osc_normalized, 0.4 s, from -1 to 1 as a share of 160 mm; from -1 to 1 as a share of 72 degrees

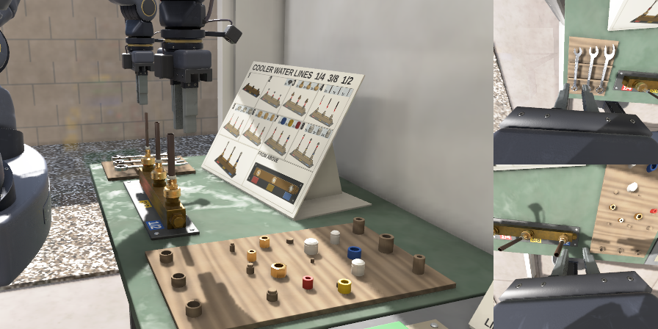R 397 -5 974, 0 0 -100, 19 -98 0, 28. L 409 492 950, 0 0 -100, 0 -100 0, 24. Base. Camera 195 -843 1131, 34 91 -26, 94 -35 1

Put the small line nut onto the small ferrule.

[0.167, -0.422, -0.345, 0.005, 0.001, 0.116, 0.49, 0.002, -0.001, -0.001, 0.000, 0.000, 0.000, 0.57, 0.000, 0.000, 0.000]
